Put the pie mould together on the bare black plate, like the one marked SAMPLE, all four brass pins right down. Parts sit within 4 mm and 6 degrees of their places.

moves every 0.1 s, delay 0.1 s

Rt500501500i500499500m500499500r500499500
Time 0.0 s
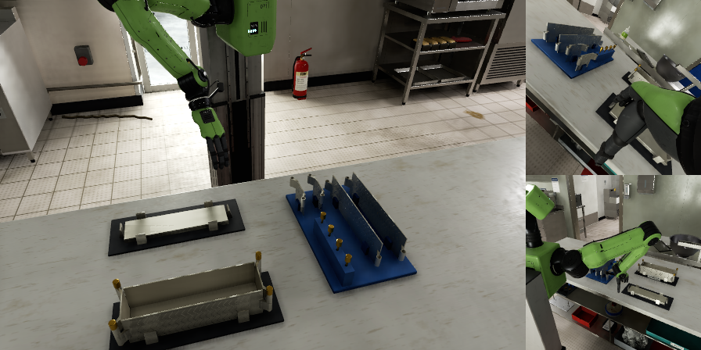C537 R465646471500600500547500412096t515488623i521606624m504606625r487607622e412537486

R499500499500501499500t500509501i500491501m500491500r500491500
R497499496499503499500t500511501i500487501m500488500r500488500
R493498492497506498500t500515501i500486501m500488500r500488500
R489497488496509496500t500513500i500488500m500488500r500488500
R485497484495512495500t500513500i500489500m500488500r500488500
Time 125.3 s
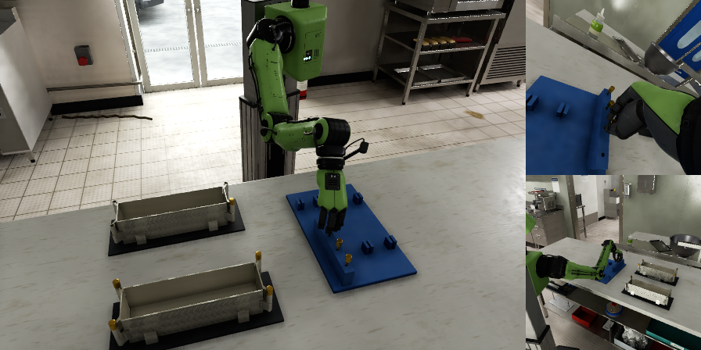C537 R542652405500600501495501400006t515535624i521556625m504557625r487551622e511634489

R500477501
R500476501
R500474500500499500500
R500469500
R499467505500499500500
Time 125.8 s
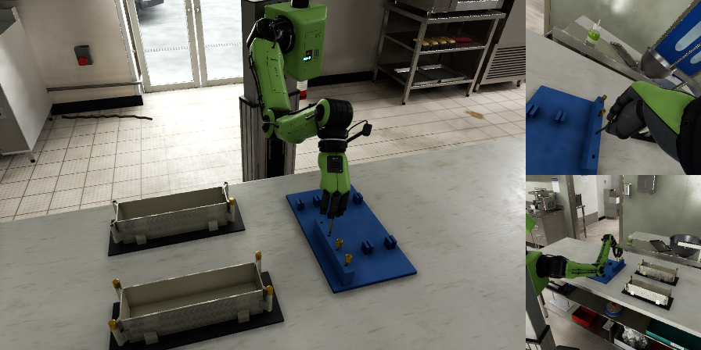C537 R542638405500600500496500400006t515535624i521555625m504557625r487551622e513628485

R498466513
R496473518499500500500
R495486520499501500500t500505498i499497499m501496498
R496496517499502500500t500506498
R498500511t500507498i499496499m501495498
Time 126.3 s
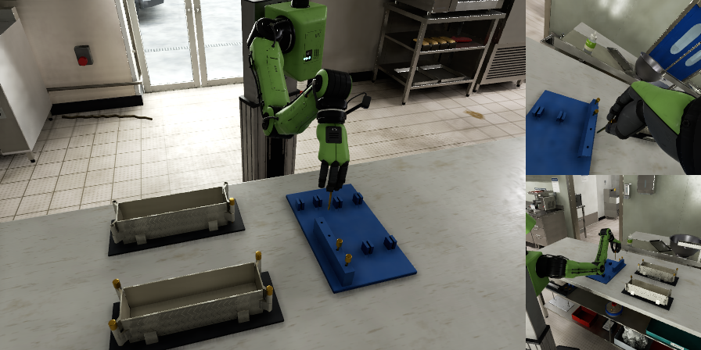C537 R540627414500600498495498400006t515535624i521555625m504557625r487551622e511628485

R499500506t500506498i500497499m500496498
R500500503t500505499i500498500m500496499
hold
Ri500498499
hold
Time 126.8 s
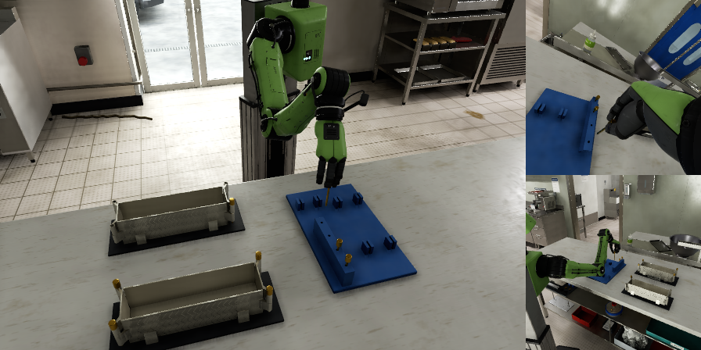C537 R540627415500600498494498400006t516535624i521555625m504556626r487551622e511629485

B496500496
B485500486
B470501471
R495497504 B457502456
B448503446
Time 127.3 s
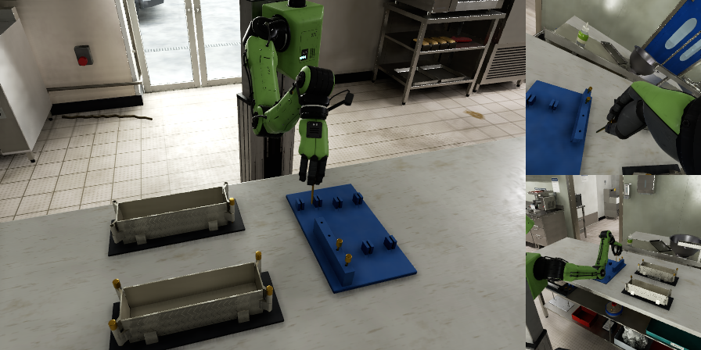C537 R520628423499600499487499401006t516535624i521555625m504556626r487551622e496629496

B443503444
B445503447
R503500500500500500500 B451502454
B462502464
B477501478
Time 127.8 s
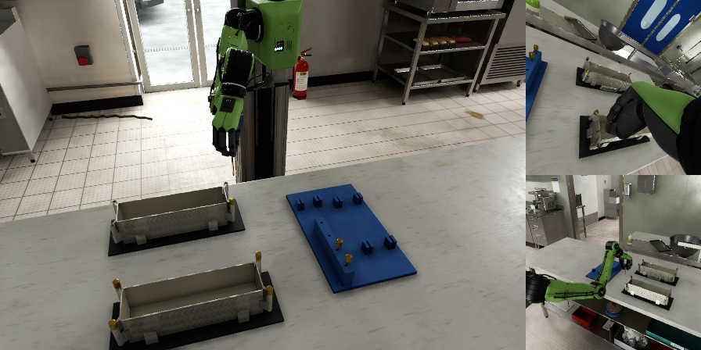C537 R473627451500600498469498405006t516535624i521555625m504556626r487551622e464629525

R502501497
R504503495
hold
hold
hold
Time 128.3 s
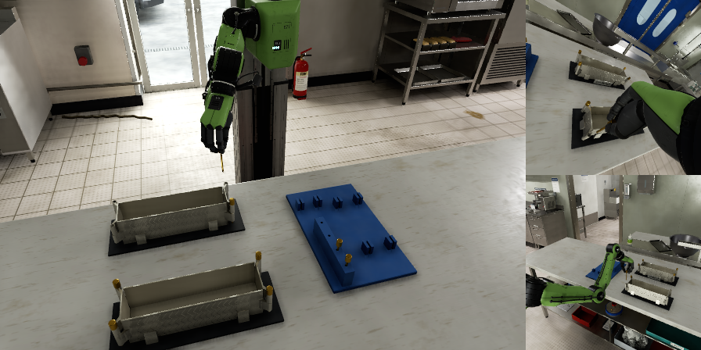C537 R471628452499600499468499405006t516535624i521555625m504556626r487551622e462629528

hold
hold
hold
hold
hold
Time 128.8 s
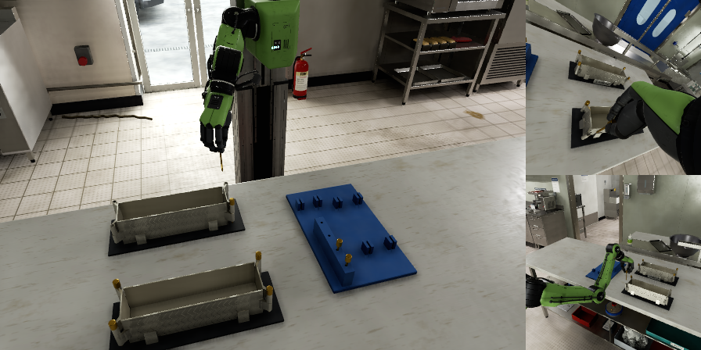C537 R471628452499600499468499405006t516535624i521555625m504556626r487551622e462629528

hold
hold
hold
hold
R501502500
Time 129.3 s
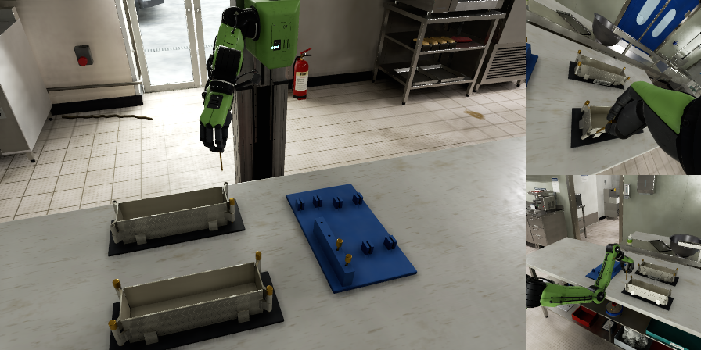C537 R471628452499600499468499405006t516535624i521555625m504556626r487551622e462629528

R503506499500499500500
R505509498499498501500
R505510498499497501500
R505511499
R504512499499498500500
